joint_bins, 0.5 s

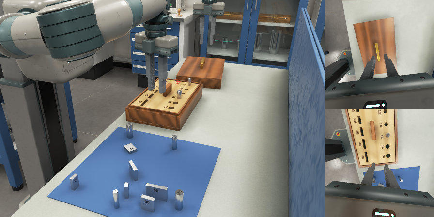R joints 103 32 -89 121 -77 91 16, 482 -100 129, 1 1 -100, 96 -28 0, 32. L joints 112 65 -97 109 -77 99 -39, 531 403 164, 0 0 -100, 99 11 0, 32. Torso joints 637. Base. Camera 788 -891 484, -30 84 -45, 94 34 0

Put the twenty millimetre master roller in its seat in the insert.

120 176 122 164 116 125 115 63 128 128 128 128 128 128 128 63 128 128 128 128
